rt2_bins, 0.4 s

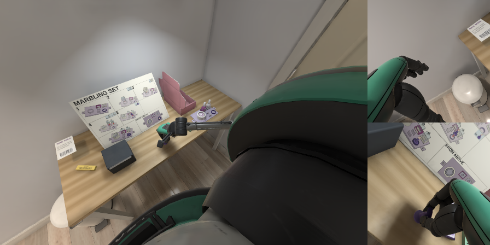R 412 -204 53, 0 -1 -100, 98 19 0, 0, tips 16 36 124, 16 56 125, 6 45 63, -10 42 57, -22 42 51. L 429 447 302, 0 0 -100, -100 0 0, 96, tips 15 12 123, 21 -106 124, 4 -106 125, -13 -107 122, -28 -104 102. Base. Head -39 49. Camera 79 -48 639, 48 -42 -77, -63 -78 3

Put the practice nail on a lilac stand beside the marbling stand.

0 126 55 140 129 127 115 254 128 128 128 128 128 128 128 128 128 128 128 128 128 128 128 128 128 128 128 128 128 0 128 128 128 128 128 128 128 128 128 128 128 128 128 128 128 128 128 128 128 128
